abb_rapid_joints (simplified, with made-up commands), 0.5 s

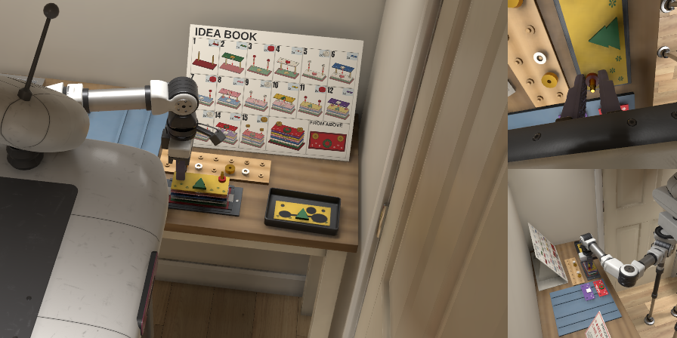R joints -34 95 85 113 83 93 11, 659 -173 66, 0 0 -100, -100 -1 0, 17. Torso joints 554. Base. Camera -738 -356 1434, 72 1 -69, 8 -99 7
MoveAbsJ [-34.3,94.9,85.0,112.8,83.4,92.7,10.7], v10, fine, tool0;
g_MoveTo 17.0;
Set_torso [554.4];
Set_base [0.0,0.0,0.0];

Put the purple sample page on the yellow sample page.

MoveAbsJ [-34.1,95.5,83.0,112.4,82.1,94.4,10.7], v20, fine, tool0;
g_MoveTo 28.0;
Set_torso [553.4];
Set_base [-0.1,0.1,0.0];
